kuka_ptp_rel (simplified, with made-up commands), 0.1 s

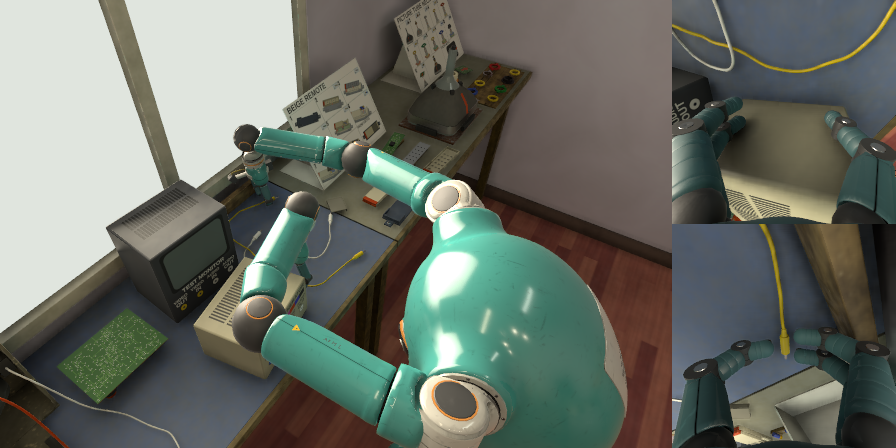R joints 88 63 -35 58 63 -104 60, 624 -454 23, -5 -13 -99, 61 -79 7, 19, tips 0 -19 129, 12 18 130, -12 18 130. L joints 126 15 -79 82 -101 94 -102, 475 -139 60, 25 10 -96, -93 29 -21, 90, tips 0 55 145, 12 -53 147, -12 -52 146. Torso joints 321. Base. Camera 194 535 967, 15 -69 -71, -98 -21 0

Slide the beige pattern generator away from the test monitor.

R: GRIP(19.0)
L: PTP_REL {A1 0.01, A2 -0.04, A3 0.00, A4 -0.05, A5 0.00, A6 0.01, A7 -0.01}
L: GRIP(90.9)
